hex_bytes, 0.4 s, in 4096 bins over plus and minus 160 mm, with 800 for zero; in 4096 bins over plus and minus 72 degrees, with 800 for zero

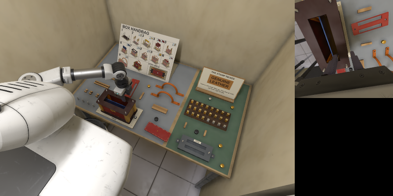R -161 859 570, 1 100 0, 44 0 90, 40. Base. Camera 1007, -4 84 54, 100 4 0

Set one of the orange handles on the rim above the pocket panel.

5DFAD37A0800800800BA4800800800
